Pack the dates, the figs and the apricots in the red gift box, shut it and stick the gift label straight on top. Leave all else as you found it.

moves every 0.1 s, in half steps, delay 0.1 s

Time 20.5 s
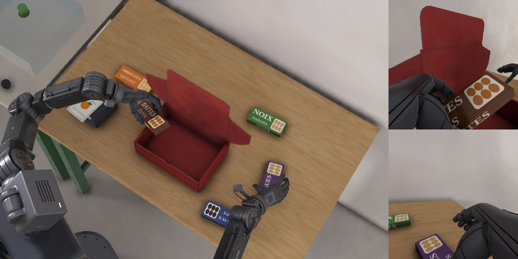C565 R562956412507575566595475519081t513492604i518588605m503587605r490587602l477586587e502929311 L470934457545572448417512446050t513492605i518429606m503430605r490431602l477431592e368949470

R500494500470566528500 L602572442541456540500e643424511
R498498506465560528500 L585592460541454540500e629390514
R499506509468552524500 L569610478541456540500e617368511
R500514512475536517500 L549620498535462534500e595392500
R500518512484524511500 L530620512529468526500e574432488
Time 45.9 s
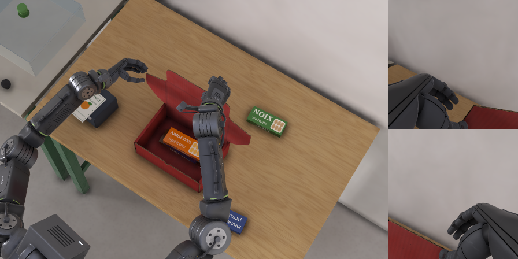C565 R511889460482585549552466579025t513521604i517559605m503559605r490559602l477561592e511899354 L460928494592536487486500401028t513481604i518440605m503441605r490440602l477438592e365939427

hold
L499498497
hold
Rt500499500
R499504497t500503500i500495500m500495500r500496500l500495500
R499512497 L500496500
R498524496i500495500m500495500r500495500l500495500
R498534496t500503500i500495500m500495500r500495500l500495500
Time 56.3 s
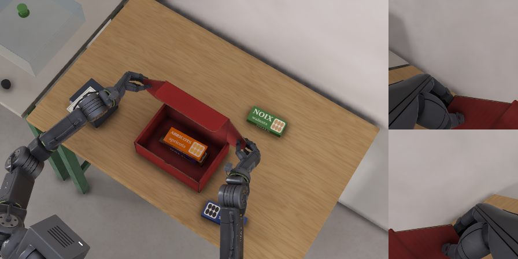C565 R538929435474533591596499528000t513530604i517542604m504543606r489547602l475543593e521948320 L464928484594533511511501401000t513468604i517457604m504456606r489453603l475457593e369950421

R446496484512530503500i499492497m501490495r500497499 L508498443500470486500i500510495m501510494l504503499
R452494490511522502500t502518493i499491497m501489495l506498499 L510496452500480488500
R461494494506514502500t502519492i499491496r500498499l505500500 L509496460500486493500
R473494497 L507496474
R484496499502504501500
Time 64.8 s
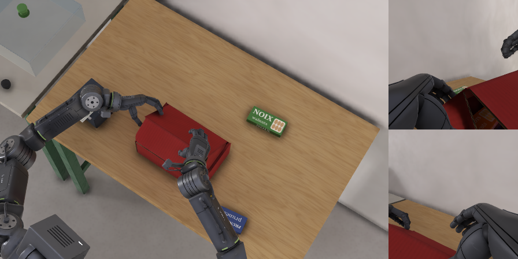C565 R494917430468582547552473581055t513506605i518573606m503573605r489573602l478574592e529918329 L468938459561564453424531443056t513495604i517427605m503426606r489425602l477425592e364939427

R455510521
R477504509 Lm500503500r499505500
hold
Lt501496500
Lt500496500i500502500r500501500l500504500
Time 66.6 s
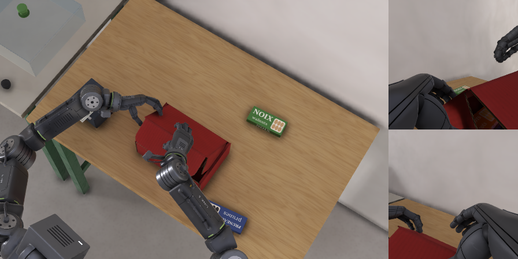C565 R485919435472583548555472579055t513506605i518573606m503573605r489573602l478574592e525917337 L468938459561564453424531443052t512493605i518430605m504427605r489424602l477433592e363939427

R497530493t500502500i500501500m500499500 Lt501500500
R497544493t500499500i500500499
R501554498497500501500
R508556510493500503500
R512550515487500509500 Lt501500500
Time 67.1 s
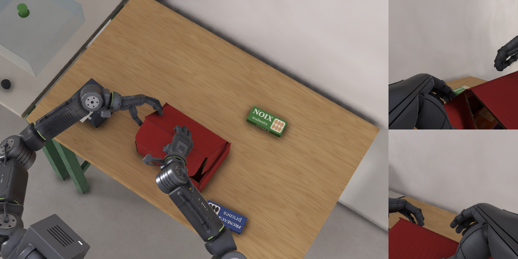C565 R484925435472583548555473579052t513507605i518572605m503572605r489573602l477575592e525921336 L468938459561564453424531443053t512493605i517429605m504427605r489424602l477433592e364939427

R512540518484500511500
R510526514485500512500 L492496505t501500500
R506514506490500508500r500499500 L477492521
L463486535
R500504500r500498500 L455484544i500499500m500498500l500493500
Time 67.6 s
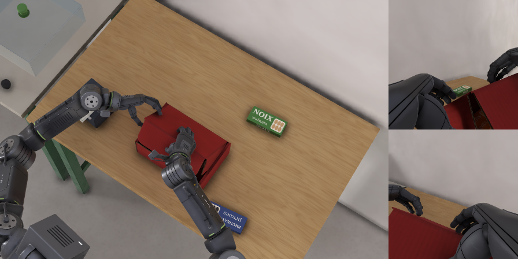C565 R486932437467585541556483581056t513504604i518573605m503572605r490574602l477575592e524923338 L467938460561564453424530443053t511494604i517429605m504429605r489425602l477433592e363939427

Rt499503500 L459486538t501501500i500498500r500502500l500494500
Rt499504500r499498500 L472490525
Rr499498500 Ll500499500
Rt499505500 Ll500499500
Rr499497500 Ll500499500
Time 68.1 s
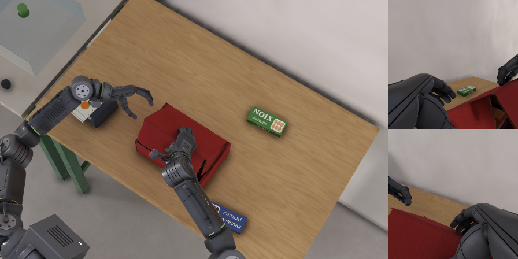C565 R486932437467585540556484581056t513504604i518573605m503572605r490574602l477575592e524923338 L460936466561564453424530443055t513494604i517427605m504427605r489426602l477426592e362937427

Rt500505500 Ll500499500
Rt500506500
hold
L501500498
L504500500
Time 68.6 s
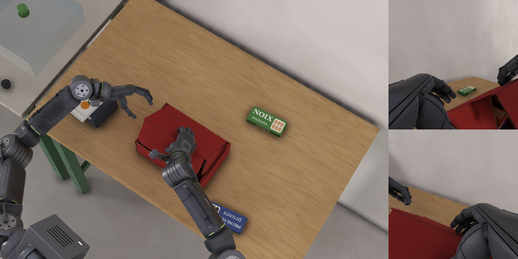C565 R486932438467585540556484581055t513505604i518573605m503572605r490574602l477575592e524923338 L460936466561564453424530442055t513495604i517427605m504427605r489427602l477425592e361937427

Rt499506500r499497501
Rr499496501
hold
hold
R501504498509500494500t500502500i500494500m500494500r500499500l500494500 L467502495513490499500t500494500i500505500m500506500r500506500l500505500
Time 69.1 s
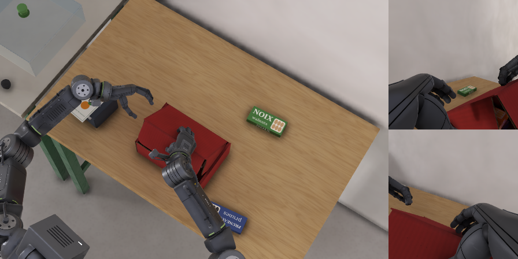C565 R486932437467585540556484581054t512506604i518573605m503572605r489573602l477575592e524923338 L460936467561564453424530442055t513495604i517427605m504427605r489427602l477425592e362937427

R501506498518500488500t500501500m500490500r500500499l500490500e506512487 L432504492527480499500t500488500i500511500m500511500r500511500l500511500
R499510497531502477500i500494500m500495500r500501500l500496500 L390508486543468499500t500498500i500502500m500502500r500505500l500505500e347492463
R498510496540502471500t499501500i500495500m500501500l500501500 L364510481553460499500t500493500i500503500m500501500r500505500l500504499
R495514492547500468500i500495501 L349514476560454499500t500499500i500503500m500502500
R495518492548500467500t499505500i500499500m500498499l500501500 L348514473563454498500t500496500m500505500r500504500l500504500e321424413
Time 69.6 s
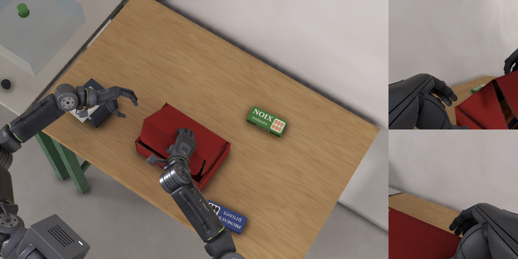C565 R487933438477581554553464577048t513505604i518565605m503568605r489574602l477570592e525928334 L443938467567571481436544438042t513487605i517433606m504432605r489435602l477434592e334934419

R494522491542500472500t500509500i500499500m500495500r500499500 L371510471556462498500t500497500i500505500m500505500e360436414
R493524488531500477500t499509500i500499500 L400506471546474499500t500494499m500501499e401462424
R491526487525500483500t499507500i500496500m500496500 L422506473537480498500t501485497i500507498m500503499
R491528487521500485500i500494499m500495499 L427508477534480498500t500499500i500502500m500501500
R491536485525500483500t499506499m500494499r500499500 L405512481542472498500i500499500
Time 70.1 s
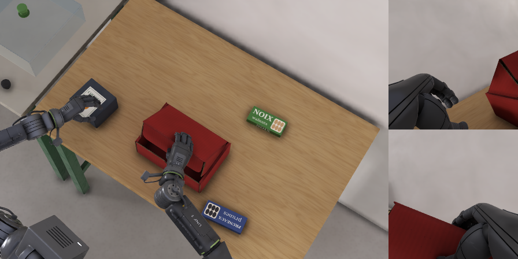C565 R486937437489570571546440566042t514511604i518564605m504566605r489573602l477570592e524936330 L422940464568571520450564442029t513480604i517440605m504438605r489438602l477437592e315927406

R489544481529500481500 L377516485550460499500
R487546480529500481500e480560468 L362518489553454499500
R488542482526500481500 L365518491549456501500
R491530487519500486500 L402516494535466501500
L442512498
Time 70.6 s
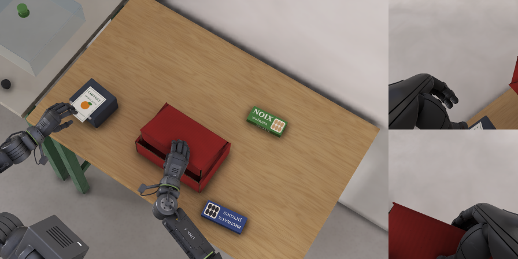C565 R484944434496557582538425554039t514511604i518562605m504564605r489572602l477570592e521947325 L401942461561557555462582456031t513482604i517439605m504438605r489438602l477437592e309948381

hold
hold
hold
hold
hold
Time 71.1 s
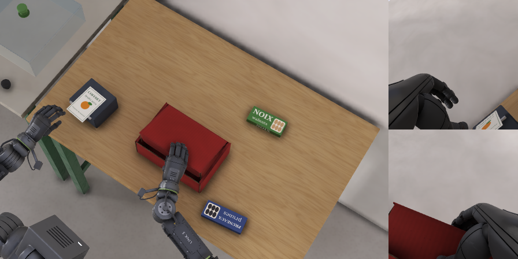C565 R484946434498553585535421551039t513512604i518562605m503564605r489572602l477570592e520950323 L394944461555553564466585460031t513482604i517439605m504438605r489438602l477437592e310953372

hold
R498500496494500506500t500503500i500498500m500498500 L502506501
R497502493488500511500t500501500i500499500m500499500 L505516503
R495502490480500516500t500499500i500501500m500501500r500501500l500501500 L511534509
R491504487473500520500t500499500i500501500m500501500r500502500l500502500 L514548516
R490510486465500525500t500499500i500502500m500501500r500503500 L519558522
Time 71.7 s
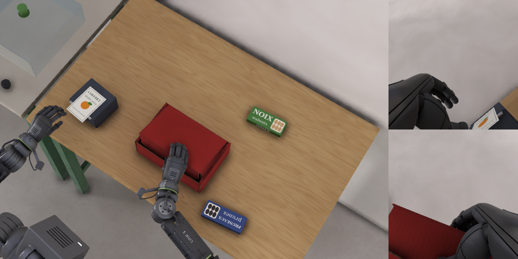C565 R483946433495559581540427556044t513509604i518564605m503567606r489572602l477570592e520948324 L395947462555553564466585460031t513482604i517439605m504438605r489438602l477437592e311955372

R491516487458500528500t500499500i500502500m500500499r500504500l500503500e516460515 L523558524
R493524488461498527500t500493500i500510500m500506499r500508500l500505499 L528550527
R495530490466498523500i500511500m500508499r500508500l500505499 L529536528
R497536491475500517500t499495500m500508499r500504500 L530522531
R499536494m500505500 L528512530
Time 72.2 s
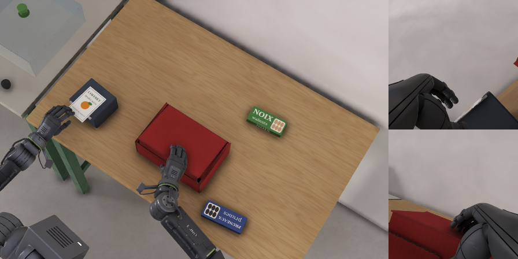C565 R481951430483575564550451571060t513503604i518574605m504577605r489582602l477577591e523942326 L399957468555553564466585460031t513482604i517439605m504438605r489438602l477437592e317961375

R499530497491500506500r500498500 L524506525
R501522498m500499500l500501500 L520502517
Rm500497500
R501502498r499497500
R502488497
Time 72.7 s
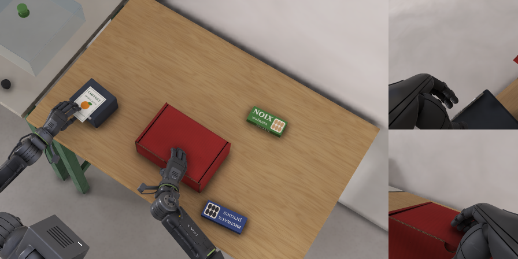C565 R481956430481578560551456574063t512502604i518576605m503578605r490582602l477578591e522943326 L403958472555553564466585460031t513482604i517439605m504438605r489438602l477437592e322963380

R506470494501504503500
R526446481503512509500
R551430469507524519500r500499500e523474475
R586428451510536528500r500498500
R618434443514548538500
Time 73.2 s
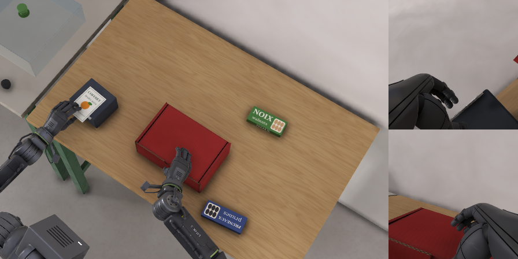C565 R486948427481576563559458569062t512502604i518576605m503577605r489579602l477578591e524941324 L404958473555553564466585460031t513482604i517439605m504438605r489438602l477437592e322963380

R642444439515552543500
R655454441513554546500e527482415
R664462442511550545500e524472418
R666468443510546544500e522468419
R663472443508542543500e517466425
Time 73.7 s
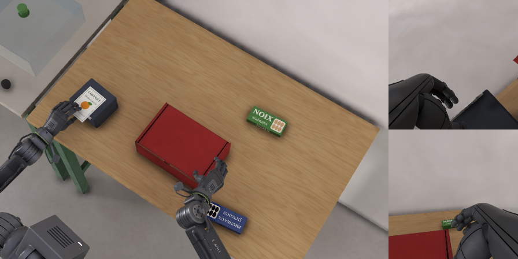C565 R515938417483565574588476541062t512502604i518576605m503577605r489578602l477578591e530937309 L404958473555553564466585460031t513482604i517439605m504438605r489438602l477437592e322963381

R652472446507538540500e513466435
R626476453506530535500
R593482463505522525500
R556488476503514514500
R528494487
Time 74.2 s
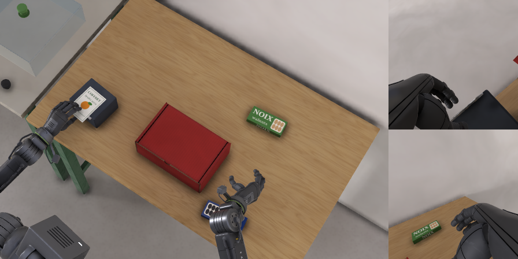C565 R541933409485558580598498520062t512502604i518576605m503577605r489578602l477578591e533931297 L404958472555553564466585460031t513482604i517439605m504438605r489438602l477437592e322963380

hold
R502498497
L498498499
R499498497500500500500
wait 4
R498498499
hold
hold
R498500499 L498496499t500495500i500505500m500505500r500506500l500505500
hold
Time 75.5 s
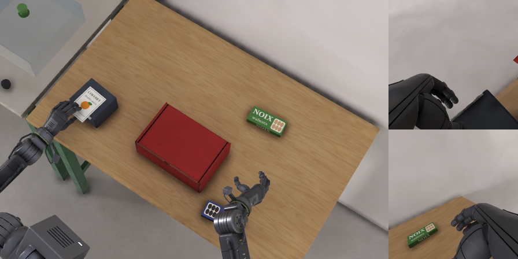C565 R543933408486557581598500518062t512502604i518576605m503577605r489578602l477578591e533930296 L404958473555553564466585460031t513482604i517439605m504438605r489438602l477437592e322963381

hold
R498498499 L499496497t500496500i500505500m500505500r500506500l500505500
Lt500496500i500505500m500505500r500506500l500505500
Li500505500r500506500l500506500
Lt500496500i500505500m499505500r500506500l500506500
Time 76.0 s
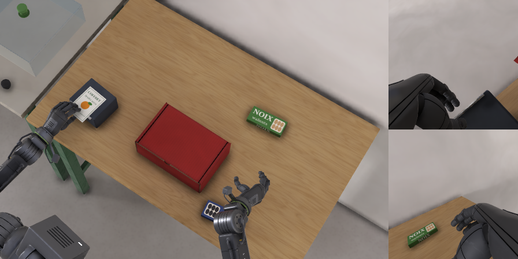C565 R543933408486557581598500518062t512502604i518576605m503577605r489578602l477578591e533930296 L404958473555553564466585460016t513475604i517447605m504447605r489448602l476445592e321963381

Lt500496500i500505500m499505500r500506500l500506500
Lt500496500i500505500m500505500r500506500l501506500
Lt500495500i500505500m500505500r501506500l501506500
Rt507504501i500505499m500501501 Lt500495500i500505500m500505500
Rt531521498i501517496m500510501r500505500l499502499 Lt500495500i500505500m500505500
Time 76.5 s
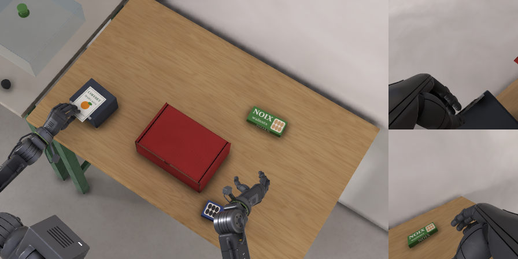C565 R543933408486557581598500518062t512502604i518576605m503577605r489578602l477578591e533930296 L404958473555553564466585460005t513470605i517453606m503453605r489456603l477453592e321963381

Rt547543486i503531487m500527497r499516498l497506497 Lt500499500i500502500m500501500l500503500
Rt540561470i504533483m500538490r498528492l493516491 L500500500t500495498i500502499m500500499r500502499l500503500
Rt509566461i503525484m500535485r497532486l491523484 Li500502499
Rt488549468m500526483r497524486l492520484 Li500500499
Rt484528481i501506494m500512490r498514490l495511490 Li500500499
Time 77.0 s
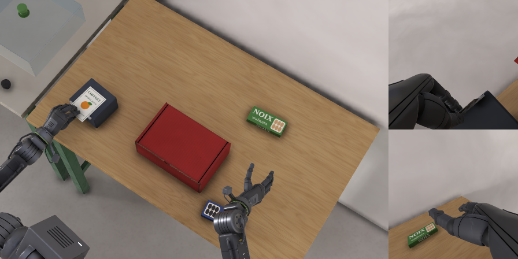C565 R543933408486557581598500518041t564560580i521613589m503614598r487604596l472590584e533930296 L404958473555553564466585460000t513469605i517457606m503455605r490458603l477458592e321963381

Rt491509494i501503496m500507493r499507494 Li500500499
Rt496503499i501503496r500505496l499503497 Li500500499m500501500
R497502501498494499500r500504496 L498494496t501490497i500503498m500502499r500502499
R493504503495488497500l500500499 L494486494t501487496i500504498
R491510506490472493500l500500499 L489470488i500504498
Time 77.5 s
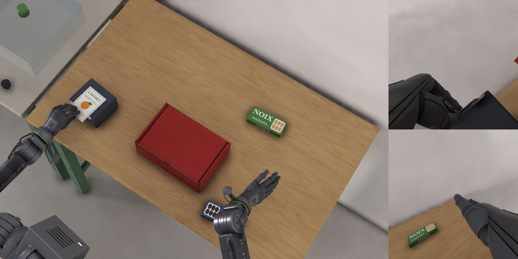C565 R543933408485557581598500518024t548587562i523620582m503628586r485620583l467602574e533930296 L404957473555553564466585460000t513468604i517457606m503455605r489458603l477458592e322963381

R489514510486458489500l500501498 L483452479t501488495i500506497m501504499l500502500
R485514512483444486500 L475428469t501488496r501502499
R484516514482436484500l500502498 L472410465
R486518517483430482500 L487406465499502502500
R485518519486428481500 L510408466496504502500
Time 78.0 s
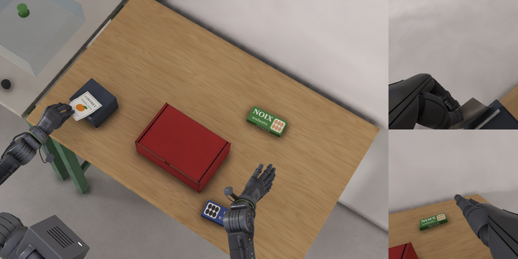C565 R540937410466568565587496550024t547587562i523620581m503628586r485621582l467603572e534927297 L400946468555553564466585459000t513466604i518459605m504456605r490460602l477460592e314956380

R485518519490426479500 L546422465492508502500
R484518518495428475500 L580438468486512503500
R482518517501428469500 L606452469482518502500
R482518517504430464500 L621460471476520504500
R481518514506432461500 L628466471476520504500
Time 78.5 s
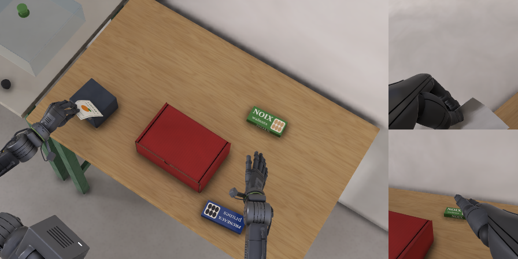C565 R536941413452578540551489585024t547587562i523620581m503628586r485621582l467603571e533928305 L413932462559559556461581455000t513466604i518459605m504456605r490460601l477460592e317949395

R481516514508436458500 L630468472478518505500
R480518513510438454500 L632472469483516504500
R478518512512438453500 L635474468491512503500
R478518512511440450500 L638478463498506503500
R478518512509442449500 L641482462506500502500
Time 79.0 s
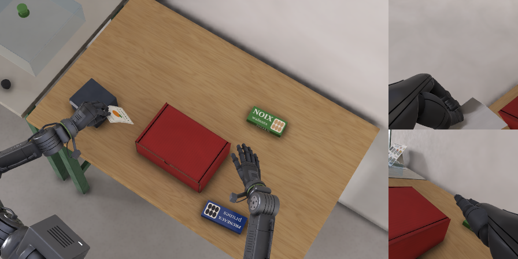C565 R533945416461588526510476596024t547587562i523620581m503628586r485621582l467603571e532930311 L436928458562566542455574449000t513466604i518459605m504456605r490460601l477460592e333949410

R478518512506444449500e493492541 L643488459513494501500t502488495i499504498m500504498
R478520512504446450500 L643494456521490501500
R482516510503454459500 L642500454526486500500
R484512506501464469500 L641506451529482500500
R491506503499478480500 L637512450529482500500
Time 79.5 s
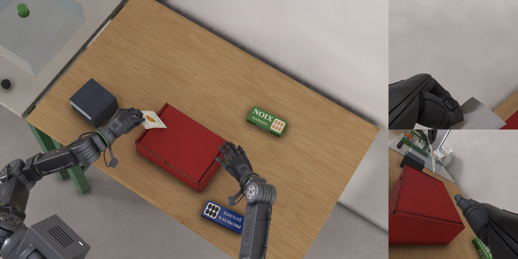C565 R530949418483597520465475590024t547587562i523620581m503628586r485621582l467603571e530929319 L463926451559564550456577454000t513466604i517458605m504457605r490460601l477460592e365959415

R493504500500488488500 L630516450526482500500e639526451
L610518455522486500500e607508464
L585516464516492501500e572494485
L554510475512496500500e542488498
hold
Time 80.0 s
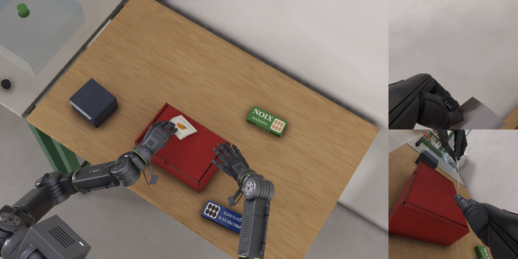C565 R529951418490598519454479586024t547587562i523620581m503628586r485621582l467603571e530929321 L487929444552555566460584462000t513466604i517458605m504457605r490460601l477460592e390964408

hold
hold
Lt503488496
hold
hold
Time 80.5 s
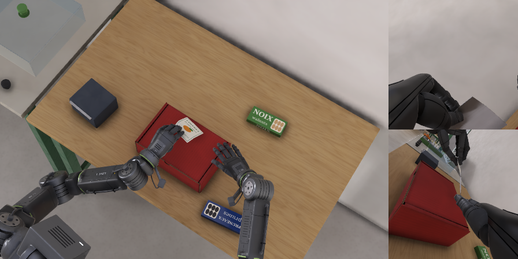C565 R529951418490598519454479586024t547587562i523620581m503628586r485621582l467603571e530929321 L491930442551553568460584464000t513467604i517458605m504457605r490460601l477460592e392963408

hold
L496498500
R496496500 L494498501
hold
hold
hold
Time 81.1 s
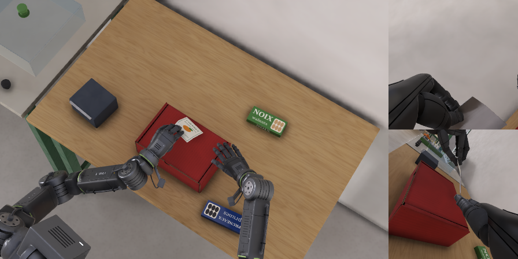C565 R529951419490598519454479586024t547587562i523620581m503628586r485621582l467603571e530929321 L491930443551553568460584464000t513467604i517458605m504457605r490460601l477460592e392963408

L497504501498494496500
L497510498495486492500
L498522496491480487500
R497500501 L497532493490474486500
R488504507 L493542488491476487500
R476508515 L489546484494482491500
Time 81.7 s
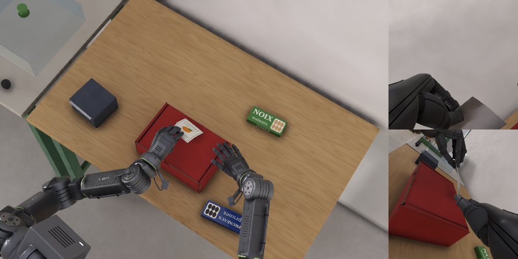C565 R529950419490598519454479586024t547587562i523620581m503628586r485621582l467603571e530929321 L490933443548553570468585458000t513466604i517458605m504457605r490460601l477460592e395966403

R455516528 L484550477
R437522543 L480552475e477524476
R426528552 L479552477e473522480
R425530554 L481550481e473520483
R435526546 L486540484e480516487
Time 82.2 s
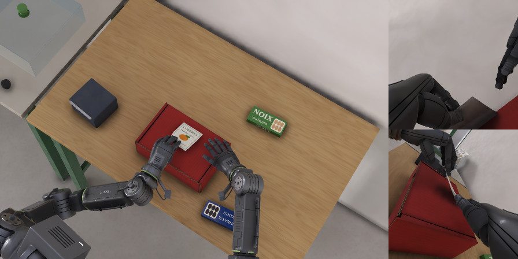C565 R519955426490598519454479586024t547587562i523620581m503628586r485621582l467603571e527931327 L487944438544553572475585453000t513466604i517458605m504457605r490460601l477460592e392972396

R449518534 L491528487e487510491
R468510520
R482504510500500500500
L497502498
hold
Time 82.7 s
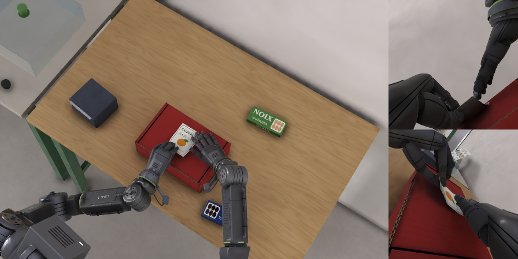C565 R512958431490598519454479586024t547587562i523620581m503628586r485621582l467603571e525933331 L486949437544553572475585453000t513466604i517458605m504457605r490460601l477460592e390973394

hold
hold
R498510499 L499496502t502494498i500502499m500502499
R498524499 L499494502t500501500i500499500m500501500
R498534499 L501494503m500499500r500499500l500499500
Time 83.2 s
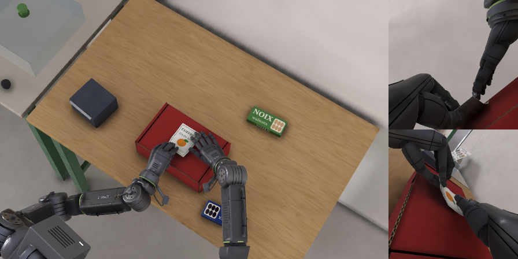C565 R511958431490598518454479586024t547587562i523620581m503628586r485621582l467603571e524933331 L486949437544553572475585453000t513466604i517458605m504457605r490460601l477460592e390974395

R498536499 L501494506t500501500i500498501m500498500r500498500l500498500
R497526498 L503494507t500501500i500496501m500497500r500497500l500497500
R497516498m500501500 L503494507t500502499i500494501m500496500r500496500l500496500
Rm501500500 L503494507t500509500i500486501m500491500r500493500l500487500
Rm501498502 L502496508t500516499i500484501m500487500r500484501l500482500
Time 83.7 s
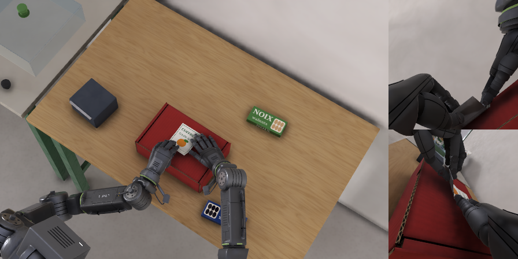C565 R511963431490598520454478586026t547587562i523621580m503631582r485623580l467603571e524936331 L487948438544553572475585453001t513469604i517457606m504454605r490457601l477458592e391973395

Rm501497504 L500494507t500524499i500482500m500483501r500481501l500481500
Rr500498503 L500494504t500528498i500483499m500485501r500479501l501483501
Ri500498503r500497503 L500492504t500530496i500481498m500484500r500480500l499482499
Rm501495506r500497504 L501492503t500523496i500487499m500487500r500488500l500487498
Ri499497503 L499492502r499493499
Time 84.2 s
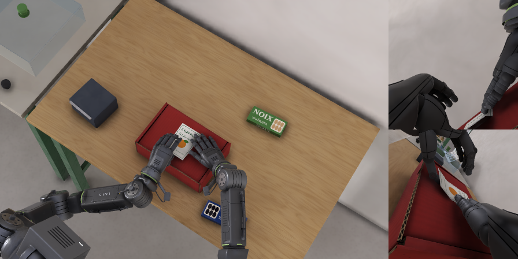C565 R511964431490597520454477586027t547587562i523622580m504632582r485623580l467603571e524936330 L488947439544553572475585453051t513497603i517432606m504433606r490431603l477431593e392972396

Rm500495506r500497504 L497494498t501516497l500496499
Rm500494507r500497503 L494494494t500514497l500498500
Rr500498502 L490492486t499512497r500499500
Ri500498503m501494507r500498502 L482490476t499510497
Ri500497503m500494507r500497503 L473490464t499506498
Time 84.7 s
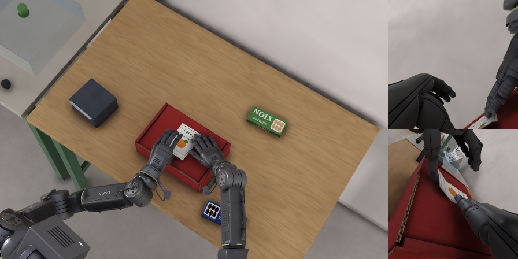C565 R511964431489597521454477586026t547587562i522620581m504631583r485622581l467603571e524936330 L487945439544553572475585453069t514506603i517425605m504424606r489424602l476422591e392972396

Ri500498503m501493507 L466488457
R498504499m501492508r500497504 L459482457t499496501e479512491
R497490498m501493507 L445476486497504501500t500489503e459504512
R492476495i500499502m501492508 L426476526495508504500t500488503e431492536
R471470486496506500500i500498502r501497503 L401474569493516507500e392476564
